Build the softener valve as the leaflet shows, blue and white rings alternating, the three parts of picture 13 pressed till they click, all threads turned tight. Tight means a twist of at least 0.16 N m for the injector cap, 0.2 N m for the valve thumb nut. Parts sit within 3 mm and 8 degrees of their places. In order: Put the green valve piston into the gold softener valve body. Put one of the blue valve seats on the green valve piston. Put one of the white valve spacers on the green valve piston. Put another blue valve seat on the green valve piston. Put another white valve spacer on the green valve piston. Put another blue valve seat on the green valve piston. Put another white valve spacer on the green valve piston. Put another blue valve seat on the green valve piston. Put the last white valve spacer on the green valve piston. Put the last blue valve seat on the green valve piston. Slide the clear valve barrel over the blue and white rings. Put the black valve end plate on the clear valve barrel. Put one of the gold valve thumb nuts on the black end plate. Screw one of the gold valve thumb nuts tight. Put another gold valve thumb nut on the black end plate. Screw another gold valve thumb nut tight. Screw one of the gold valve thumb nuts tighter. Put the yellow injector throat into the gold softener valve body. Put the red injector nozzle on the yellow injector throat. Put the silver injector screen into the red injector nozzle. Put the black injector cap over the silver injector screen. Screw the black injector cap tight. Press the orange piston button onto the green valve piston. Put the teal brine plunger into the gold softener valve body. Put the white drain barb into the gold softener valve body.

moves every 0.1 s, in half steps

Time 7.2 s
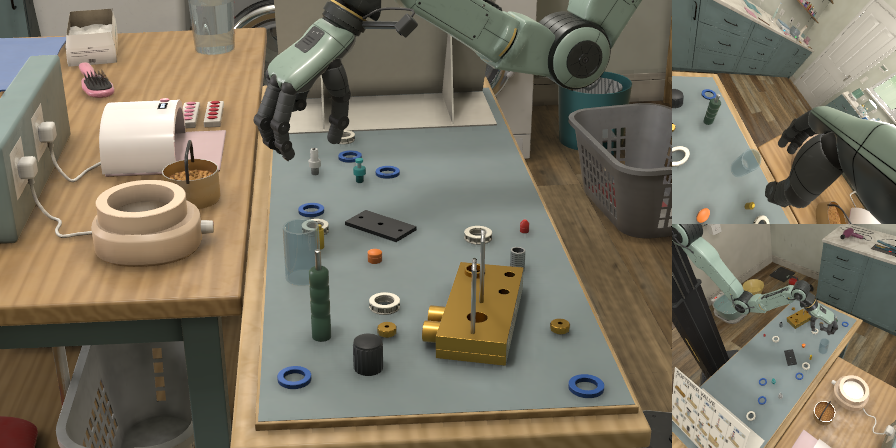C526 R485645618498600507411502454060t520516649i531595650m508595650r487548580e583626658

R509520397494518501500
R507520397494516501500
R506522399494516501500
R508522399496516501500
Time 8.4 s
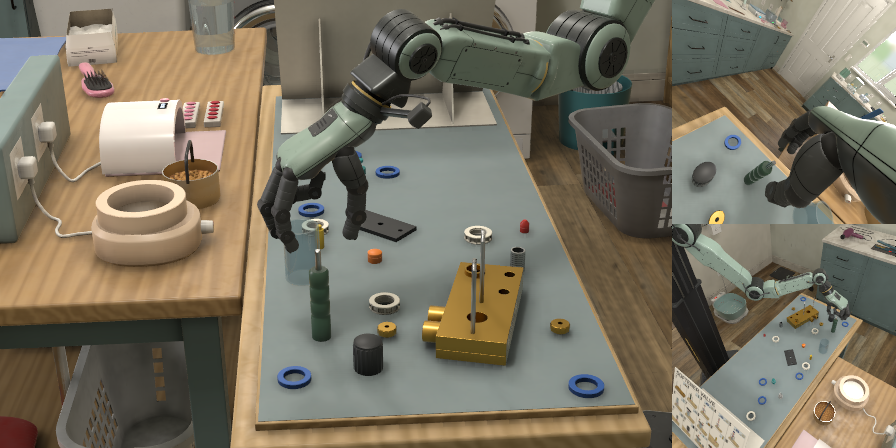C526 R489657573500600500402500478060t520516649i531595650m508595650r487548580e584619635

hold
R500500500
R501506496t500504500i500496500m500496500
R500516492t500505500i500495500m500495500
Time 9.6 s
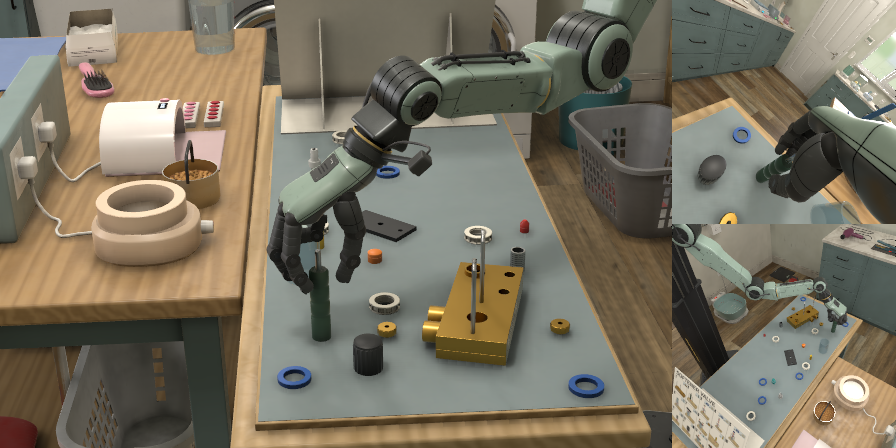C526 R489671570500600500402500478032t519528649i531578650m508580650r487548580e585619634

Rt500505500i500494500m500495500
Rt500505500i500494500m500495500
Rt500505500i499494500m500495500
Rt500505500i499494500m500495500
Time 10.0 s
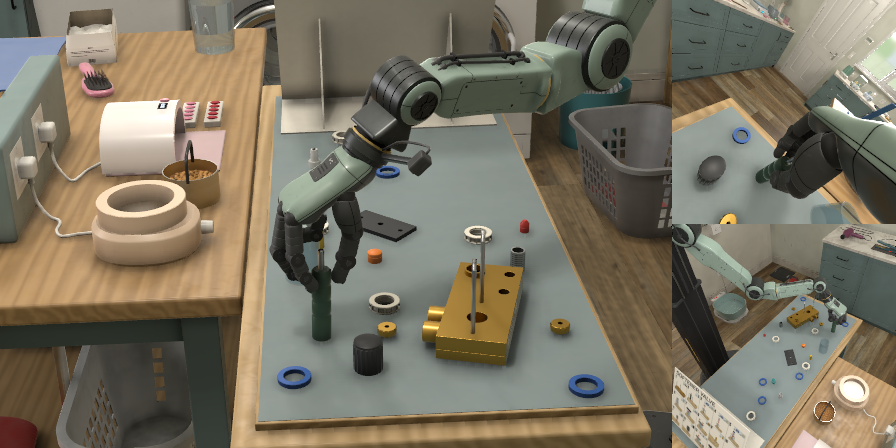C526 R488671570500600500402500478020t520534649i531571650m508574650r487548580e585619634

Rt500505500i500494500m500498500
Rt500504499i500498499m500498499
Rt501510497i499496498m500496498r500500497
Rt501514496i498494497m500493497r500500496
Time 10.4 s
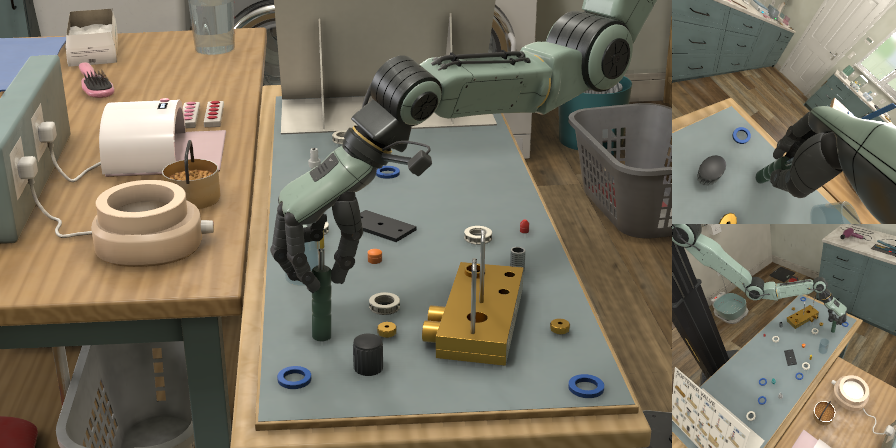C526 R488671570500600500402500478018t519535649i531569650m508574650r487548579e585619634

Rt501511497i499495498m500495498
Rr500500496
hold
R502490500r500500497
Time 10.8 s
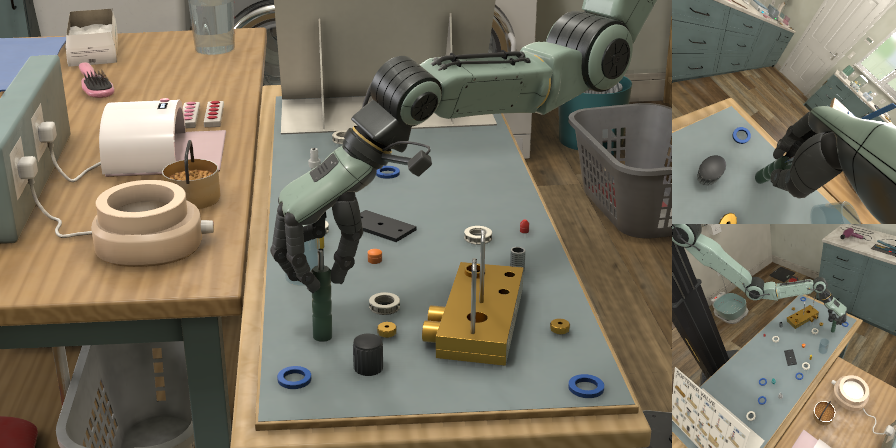C526 R489671570500600500402500478017t520536648i531569650m508574650r487548574e585619634

R506470499i499494498r500501497
R527462500
R556466499500498500500t501511497m500494497r500501497
R581474495t501513497i498493498m500493497r500501497
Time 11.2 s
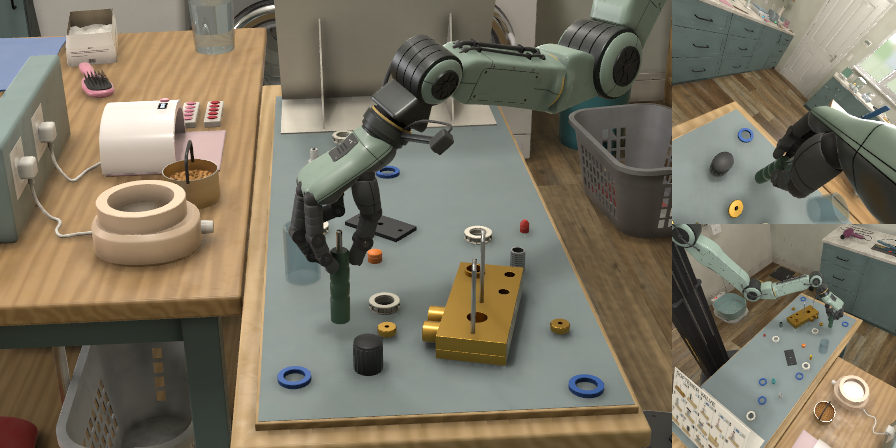C526 R497663570500600499403499477017t520536648i531569650m508574650r487550570e589623635

R595476491t502514496
R597480489i498493497m499492497r500501498
R597482489r500502499
R599482490
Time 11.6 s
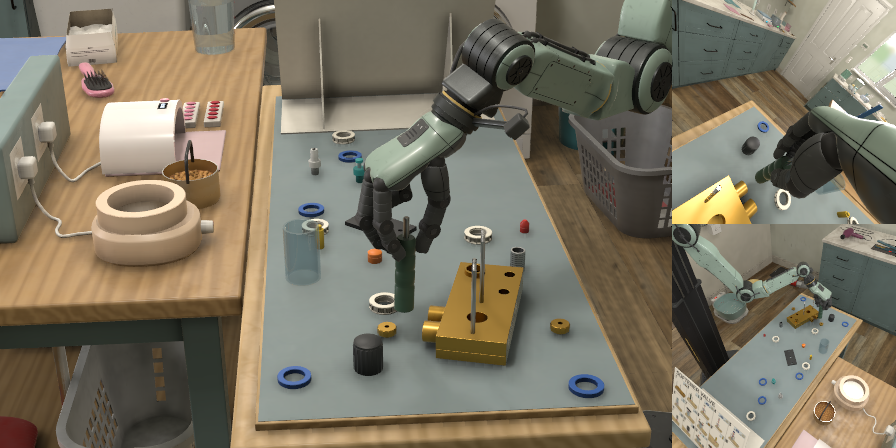C526 R519659567499600499403499477016t520536648i531569650m508573650r487552568e602630638

R599484491
R596490495500502498500
R589498497
R574508500
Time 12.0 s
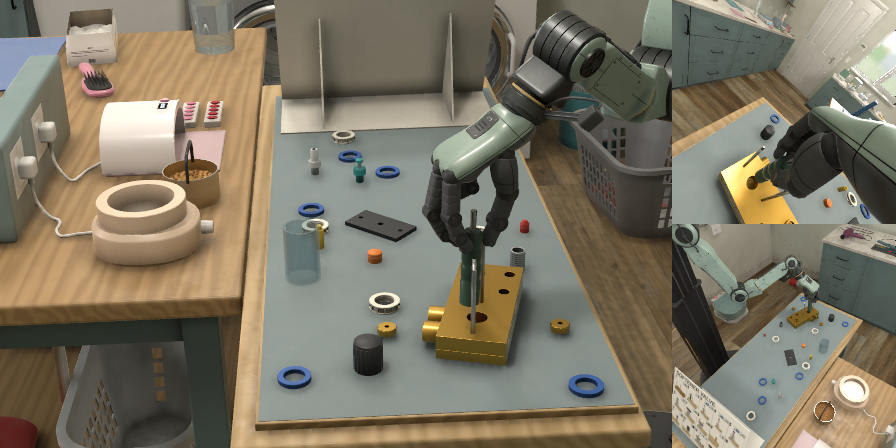C526 R539657566499600499402499478016t520536648i531569650m508573650r487552568e613635641

R553520501
R531522501
R512510501
hold
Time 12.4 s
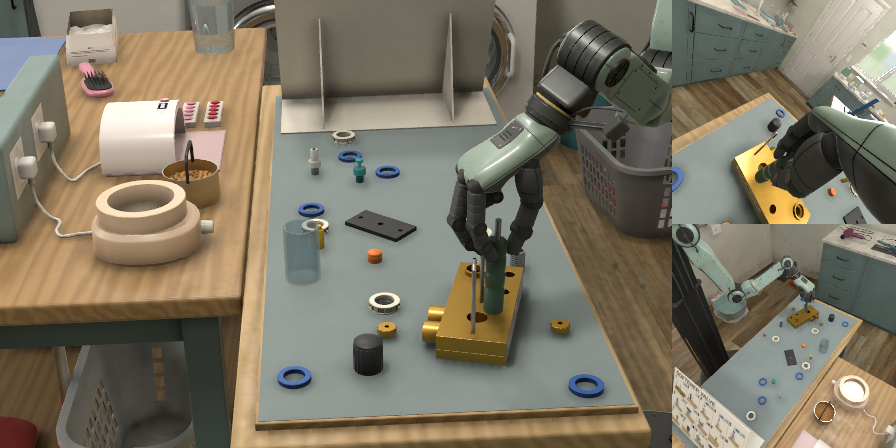C526 R545660567500600499402499478016t520536648i531569650m508573650r487552568e617637644

R500498498500500498500
R500500500
R498500500
R494500499502500500500t500514496m500493497
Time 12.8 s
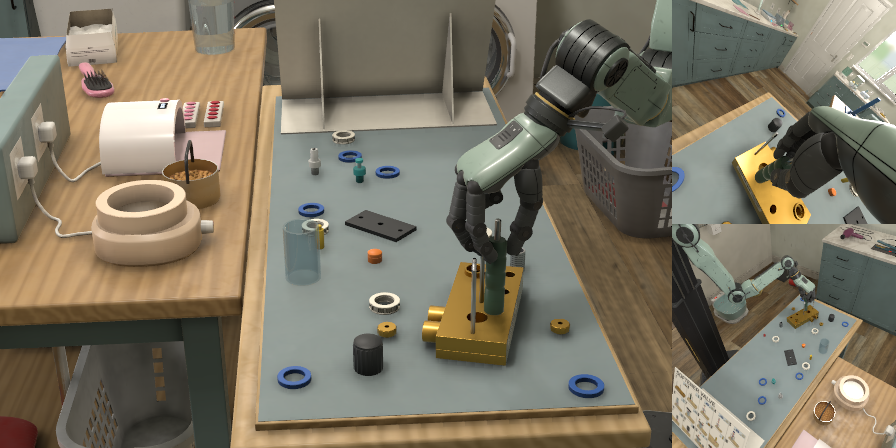C526 R545660566500600500402500478016t520536648i531569650m508573650r487552568e617637644

R490500498
R490500498
R490500498
R490500498502500500500
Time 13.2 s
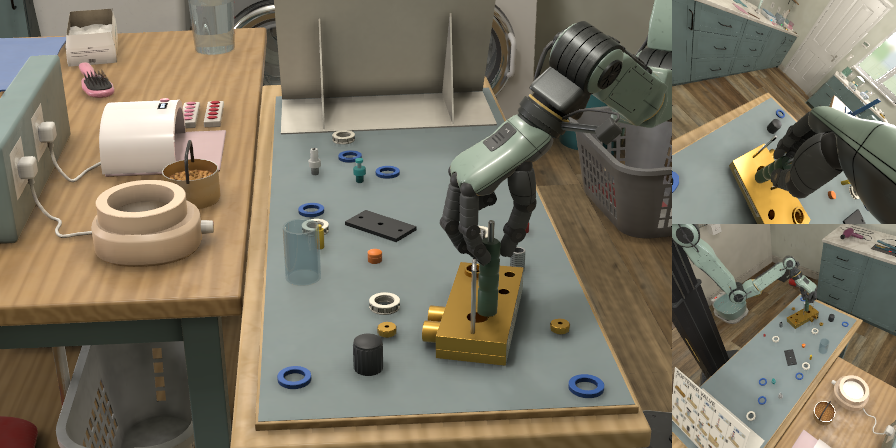C526 R542661566500600501402500478016t519536648i531569650m508573650r487552568e616636642

R490500498
R488500497
R491500496502500500500
R491498496
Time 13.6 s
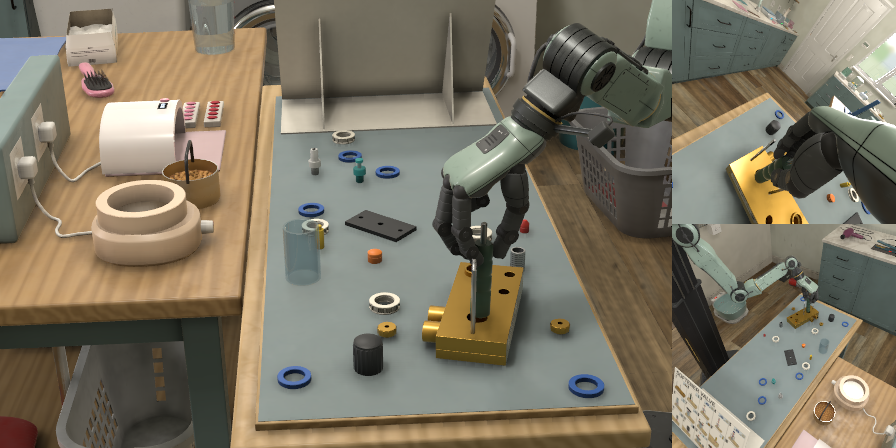C526 R540661565500600502402500478016t519536648i531569650m508573650r487552568e614635641

R492502498
R496504499
R500504500
R502504500
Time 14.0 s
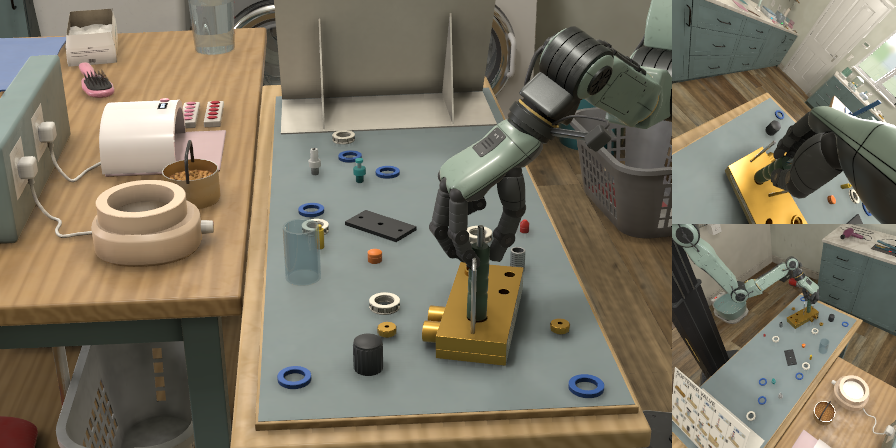C526 R539662565500600502402500478016t519536648i531569650m508573650r487552568e614635640

R502506500
R500506500
R500506500
R500504500
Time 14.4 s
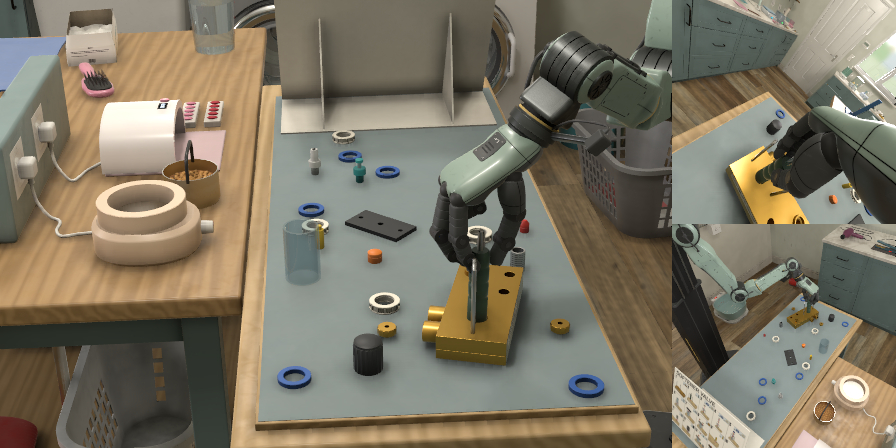C526 R539663565500600502402500478016t519536648i531569650m508573650r487552568e614635641

R500506500
R500508502
R501510502
R502510500
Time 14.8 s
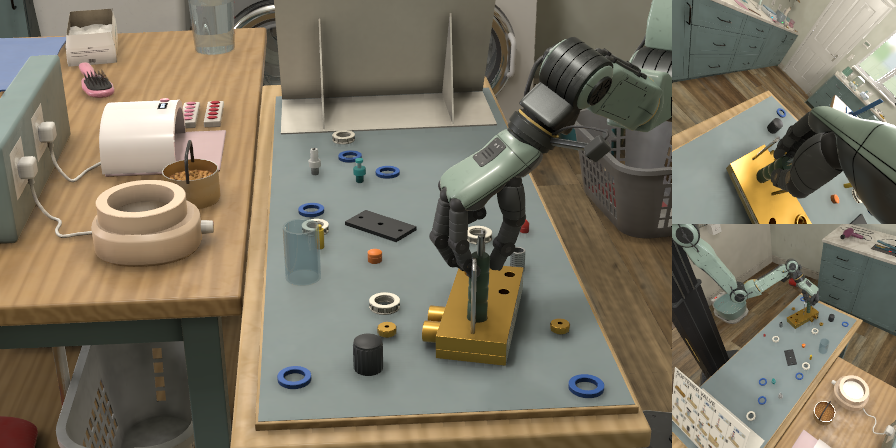C526 R539665565500600502402500478016t519536648i531569650m508573650r487552568e614635641

R500510500
R500508500
R500506500
hold
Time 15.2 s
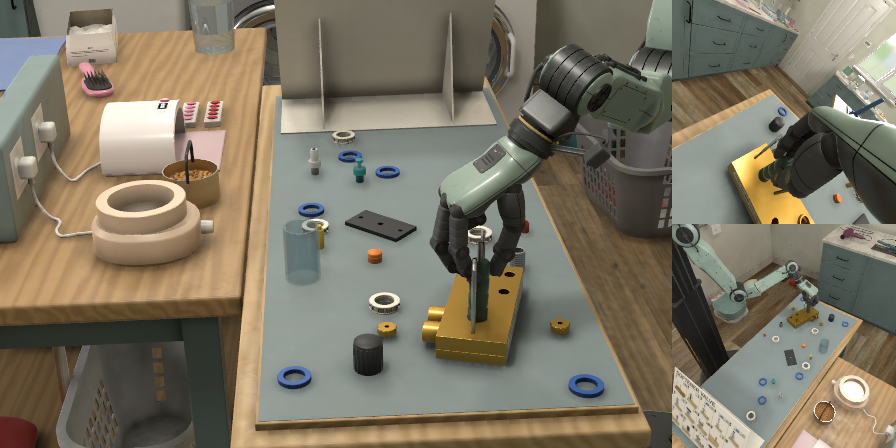C526 R539667565500600502402500478016t519536648i531569650m508573650r487552568e615636642

hold
R500502500t500510498i499495499m500494498
Rt500503499i500498499m500498499
Rt500499500i500500499m500501500
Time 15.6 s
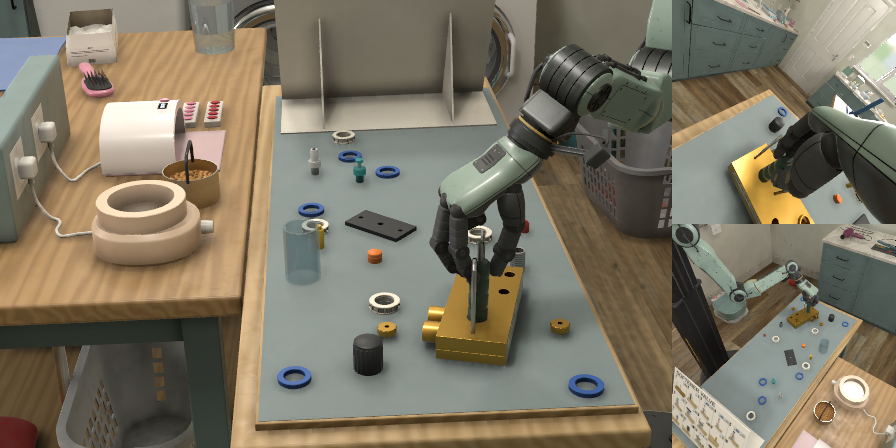C526 R539667565500600502402500478018t519535648i531569650m508574650r487552568e615636642

Ri500501500
Ri500501500m500501500
R500502500t500499500i500501500m500501500
Rt500497500i500503500m500503500
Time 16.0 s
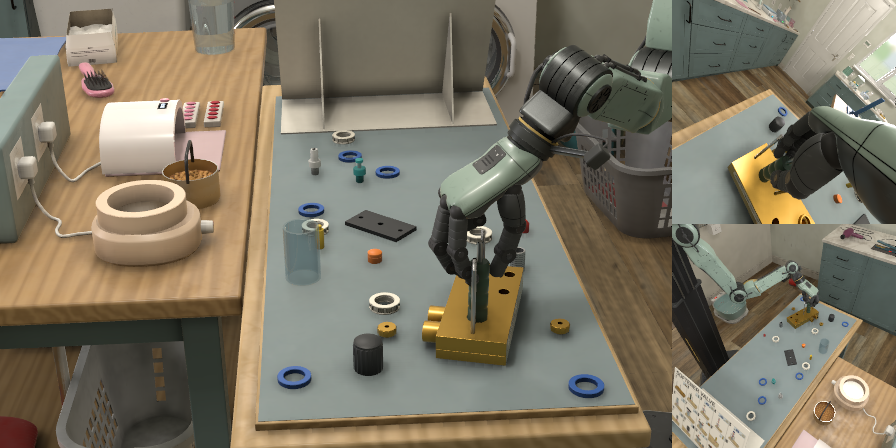C526 R539667565500600502402500478020t519534648i531571650m508576650r487552568e615636642

R500496500t500493500i500510500m500508500r500498503
R500476500i500511500r500497507
R500452500t500497500m500504500r500497508
R500438500t500501500r500499507
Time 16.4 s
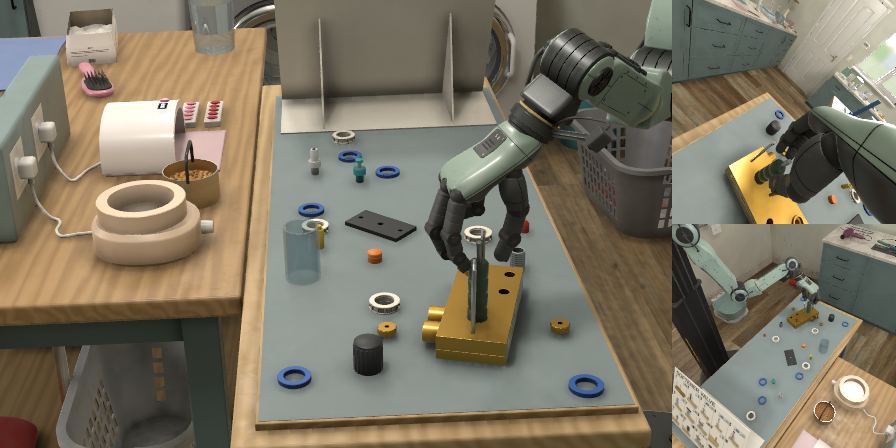C526 R539660565500600502402500478036t519528648i531582650m508583650r487549575e614635641

R500436500r500500505
R500460500r500500503
R500488500
hold
hold
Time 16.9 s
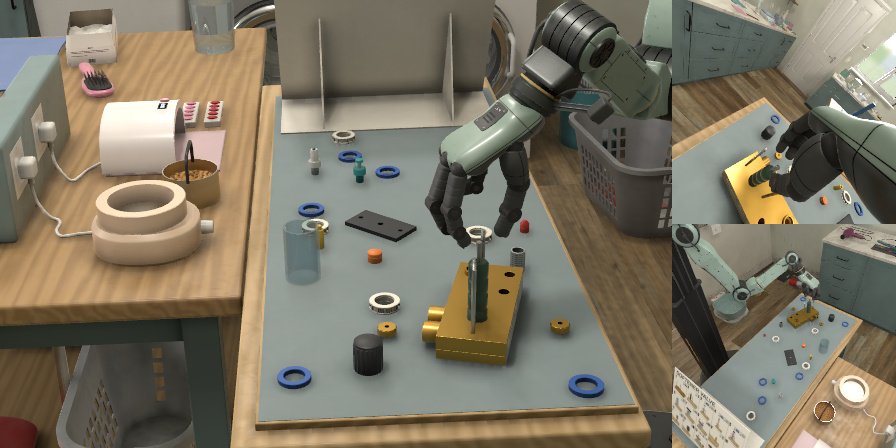C526 R539653565500600502402500478035t519529648i531583650m508583650r487549579e612634638

hold
Rt500496501i499506502m500495497
Rt500483502i496520503m499480484
Rt500470502i493532501m499472464
Rt500467499i494533497m500477454r500500501
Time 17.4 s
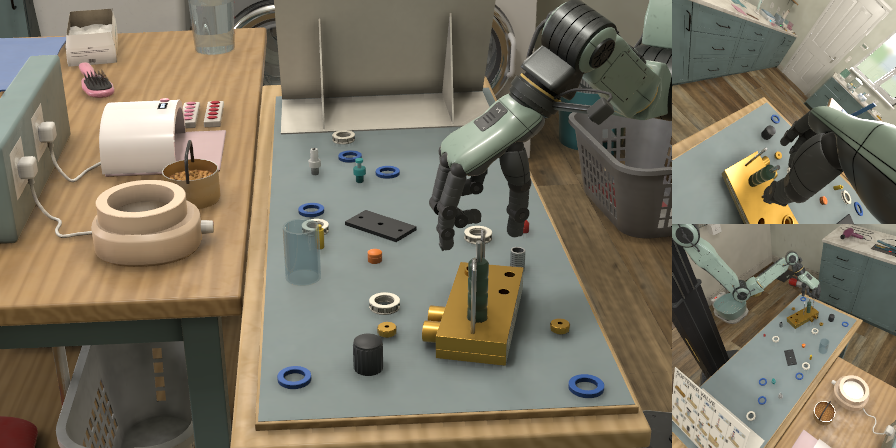C526 R539653565500600502402500478059t519505651i526610652m506557621r487549579e612634638

Rt501475497i493521496m501492464
Ri495509497m501498482
Rm501499493
Rt500498500m500500494
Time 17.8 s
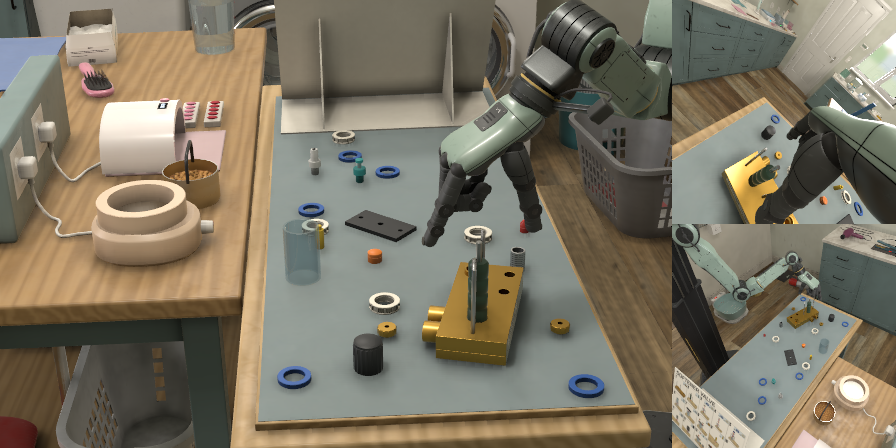C526 R539653565500600502402500478081t520487647i520624649m508552593r487549580e612634638

hold
R508498492t500509501i500497501
R523494473500502500500t500512501i500493501
R537496451t500512501i500491501
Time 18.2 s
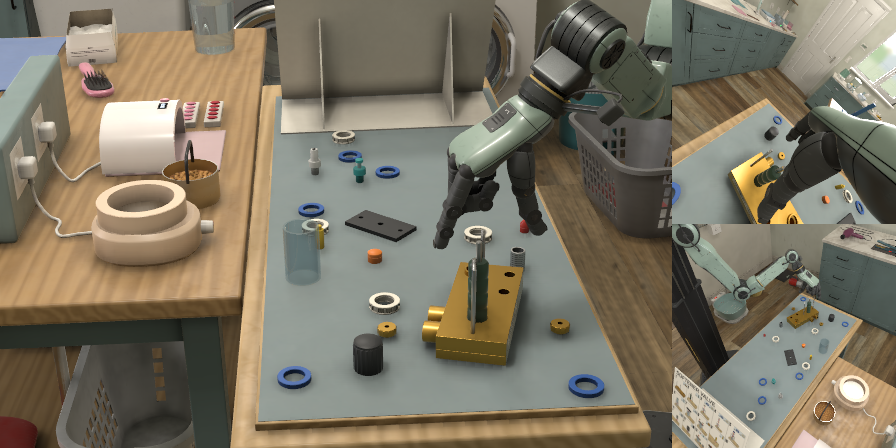C526 R542653562500600502402500479074t520493648i520620650m508553590r487549580e613633636

R549502436i500490500
R558512430498500500500t500506501i500491500
R564518431i500490500
R568528441498500500500t499502498i499496500
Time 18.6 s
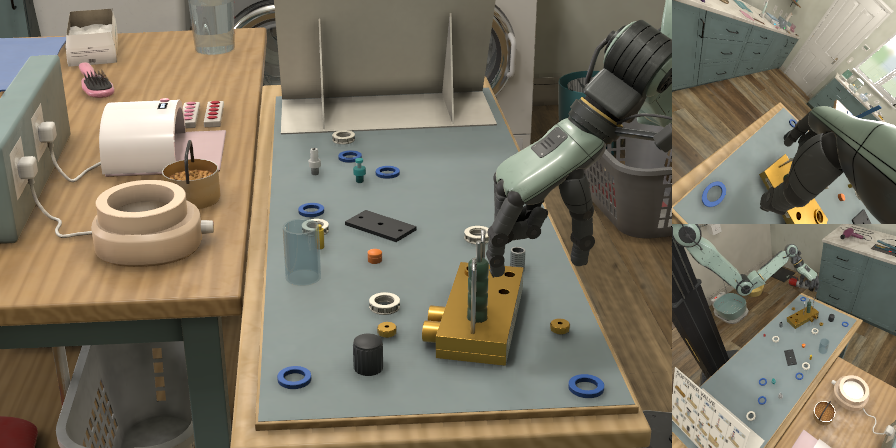C526 R556656545500600502402500479056t520503649i520605650m508553590r487549580e616631629

R572536450t500505499i500496500
R564550464496500499500t499500500i500501500
R545572478496498499500t500502500i501494500m500500499r500500499
R525588490t500500499i500500499m501500500r500499500
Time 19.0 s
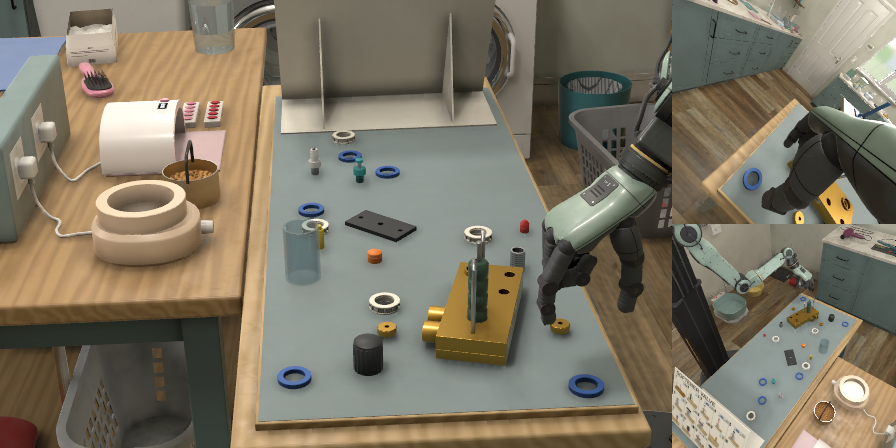C526 R568670538500600500402500479052t519506649i520601650m508553589r487549580e622631628

R511586497t500503500i500499500r500499500
R504576499t500501500i499500500m500500501
R502562500t500507500i500493500m500500499r500501499
R501542502t500501500i500499500m499500500r500501500
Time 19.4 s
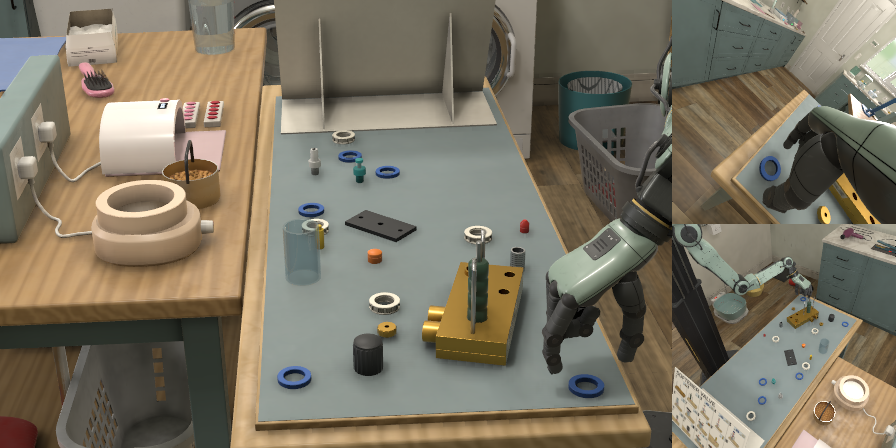C526 R570685537500600500402501479046t520510649i520598650m508553589r487548579e624633630

R500520502t500501500i501500500
Ri500504500m500500501
Rt500501500i500502500
hold
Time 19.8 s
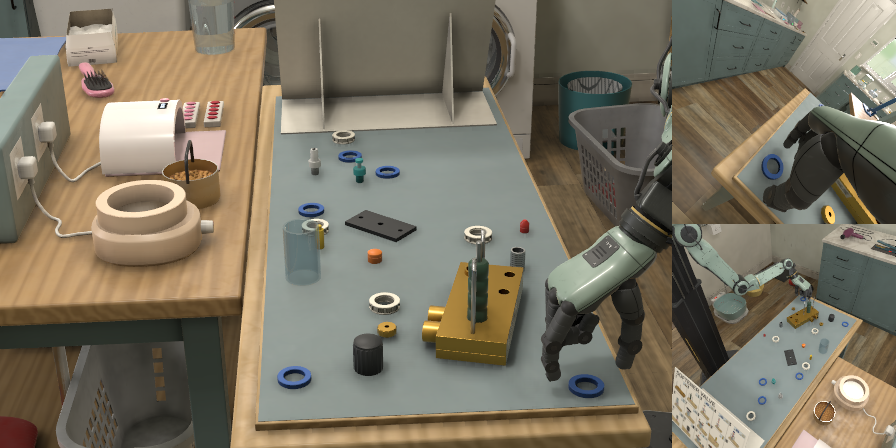C526 R570687538500600500402500478048t520510649i520601650m508553590r487549580e624633631

R500502500t500502498i500497495
R500508498t500506491i500493489
R500514498t501510483i501492484
R500520498t502509483i501495490
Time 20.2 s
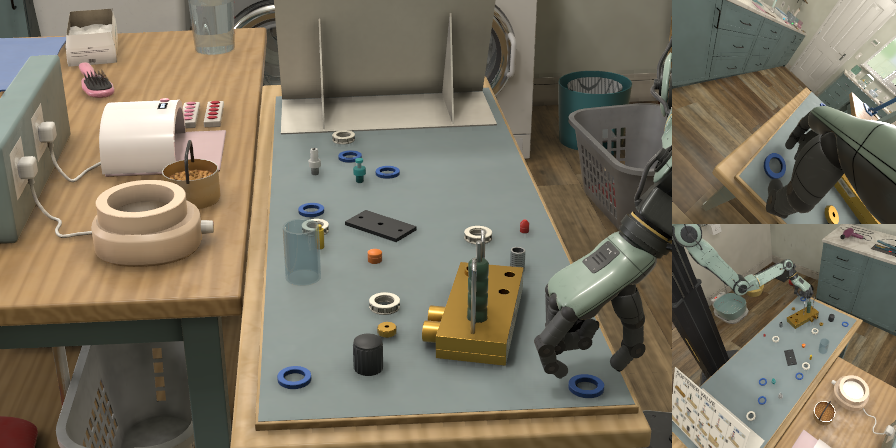C526 R570688537500600500402500479036t520518640i520593638m508553590r487549580e624633630

R500524498t501504490i501497492
R500522500t501502496i501497496
R500518500
R500514500t501501499
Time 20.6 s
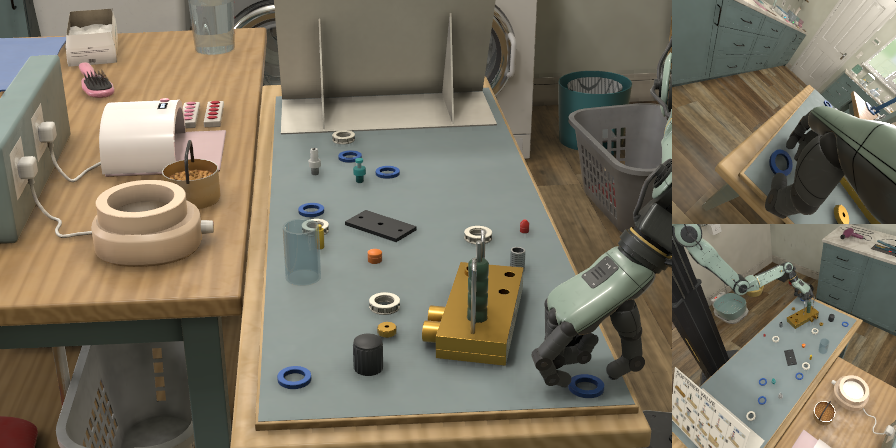C526 R570693537500600500402500478029t522523629i522589631m508553590r487549580e624633630

R500510500
R500506500t499500500
R500508500t499500500
R500510500
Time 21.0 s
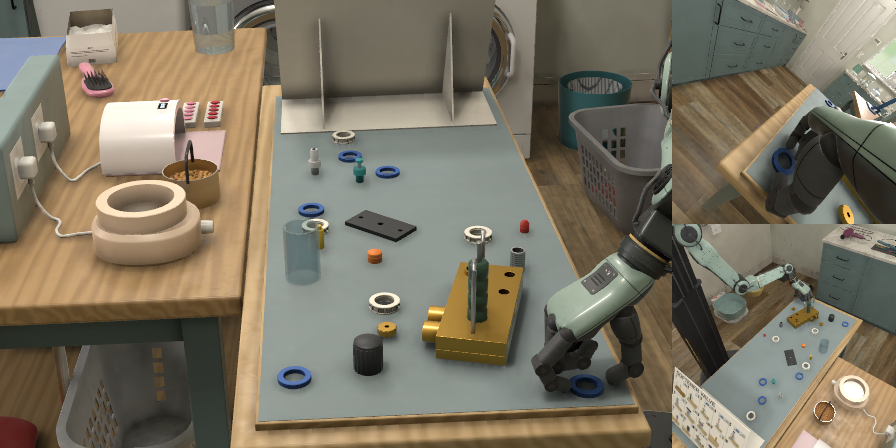C526 R570696537500600500402500478028t522524629i522589631m508553590r487549580e624632630

R500506500
R500502500
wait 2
Rt500503500i500497500
R500502500t501505500i501495500
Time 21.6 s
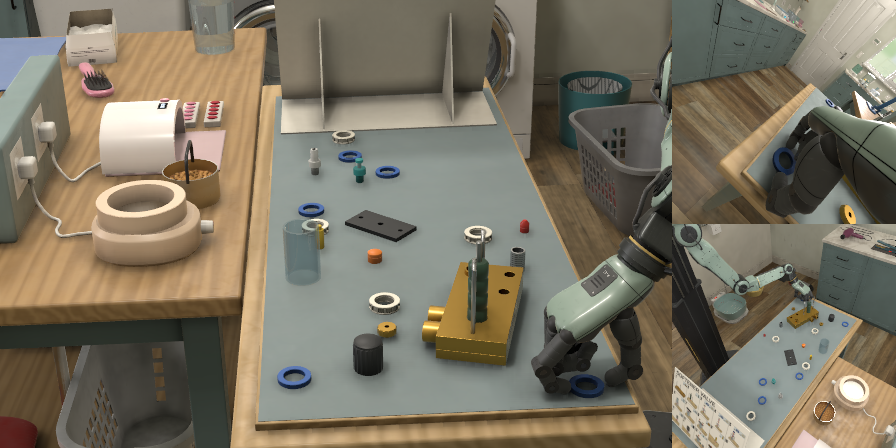C526 R569696537500600500402500478026t522525629i522587630m508553590r487549580e624632630

hold
Rt500504500i500495500
Rt500499500i500499500
Rt500501499i500498499m500500498r500500499
Rt500502499i500497499m500499496r500500496
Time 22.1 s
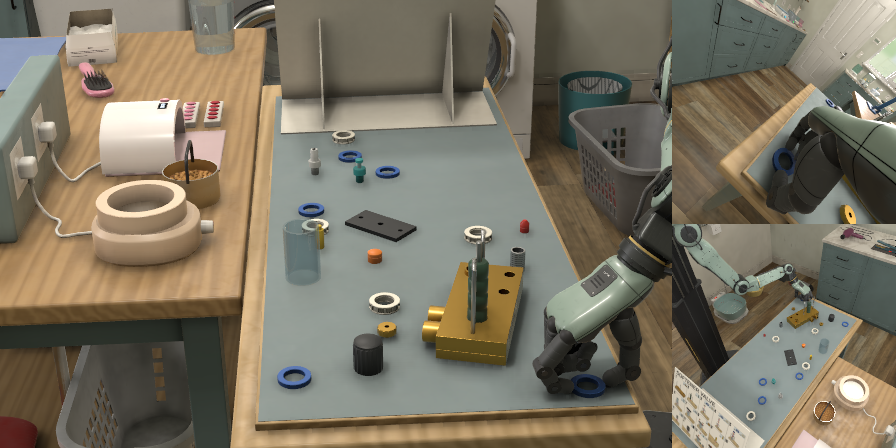C526 R569696537500600500402500478022t522527629i522585630m508553589r487549580e624632630

Rt500503499i500496499
R500502500t500503499m500500496r500500496
Rm500500496r500500497
Rr500501497
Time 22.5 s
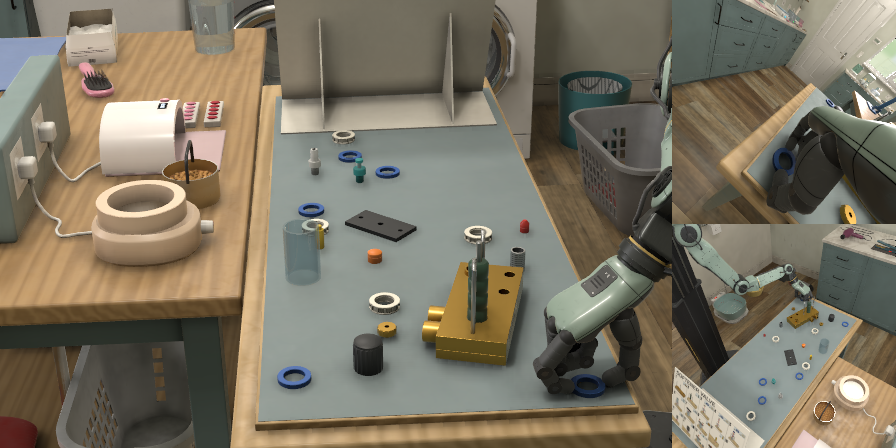C526 R570696537500600500402500478021t522528628i523584630m508552584r487549574e624632630

Rm500501497
hold
hold
R500488500
R500470500
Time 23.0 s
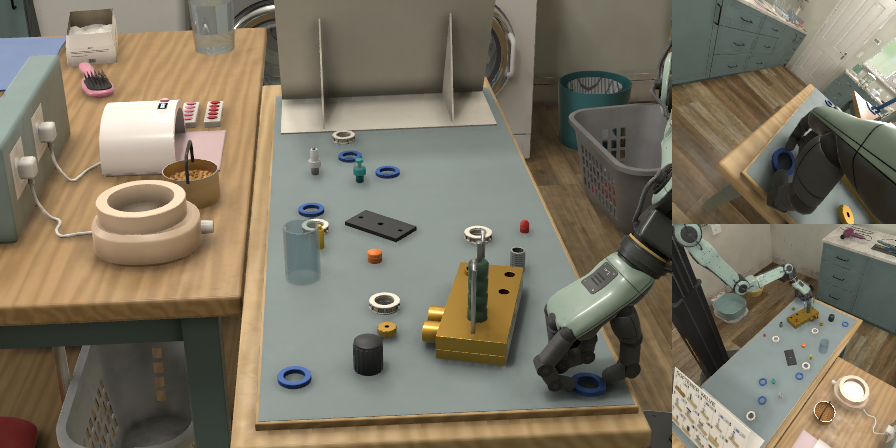C526 R570694537500600500402500478021t522528628i523584630m508553581r487550573e624632630

R500450502t500503499i500496499r500500499
R497436505
R490424514t501505499i501494499m500500498r500501498
R482416522
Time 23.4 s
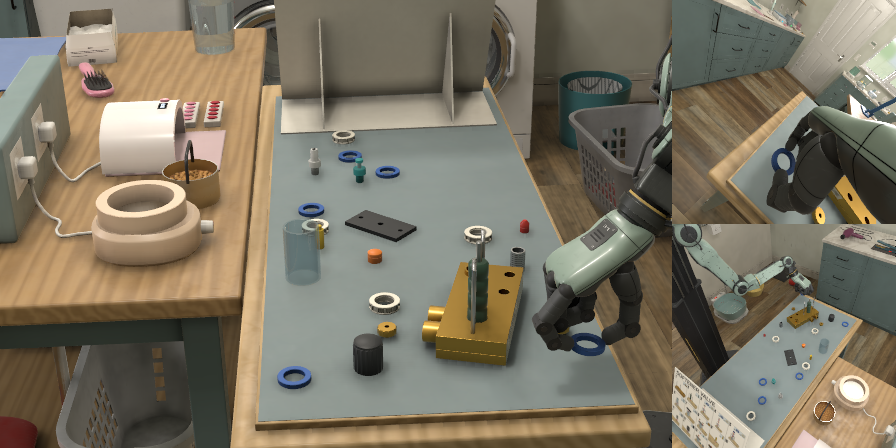C526 R568679539500600499402500478021t523528629i523584630m508553580r487550571e624633631

R468422537502502499500i501493498m500500497r500501497
R457432549
R450438554500502498500t500506498m500501497r500501498
R445442554
